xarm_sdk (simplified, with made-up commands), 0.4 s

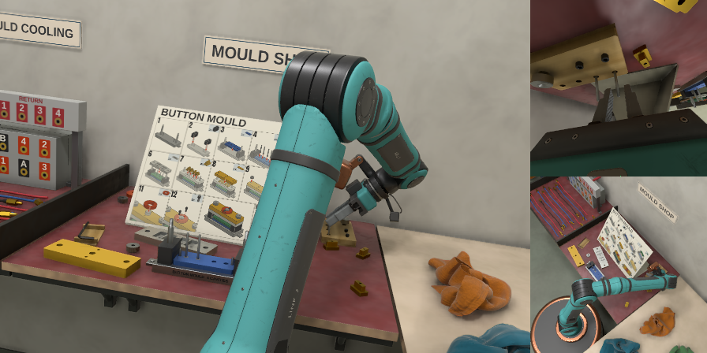R 734 94 60, -23 67 -71, -95 -33 0, 21. Base. Camera -396 -253 444, 87 42 -24, 46 -88 11
arm.set_servo_cartesian([733.7, 93.5, 60.0, -179.8, 44.9, -70.9])
arm.set_gripper_position(163)
base.move(0.0, 0.0, 0.0)

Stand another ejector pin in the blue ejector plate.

arm.set_servo_cartesian([733.4, 93.4, 58.1, -179.9, 44.8, -70.9])
arm.set_gripper_position(0)
